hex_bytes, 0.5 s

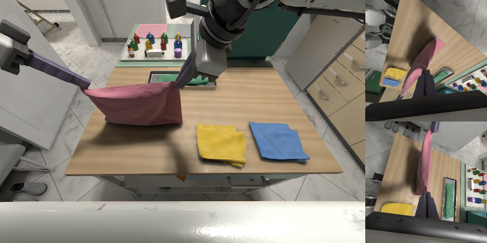R -7 253 312, -38 88 30, 0 -32 95, 2. L -281 252 311, 46 84 28, -64 10 76, 3. Base. Head 0 55. Camera 1310, 0 82 57, 100 0 0

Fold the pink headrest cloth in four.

78E50085B8C27F383CF5BA245E289584F87A88BF4A800800800800800
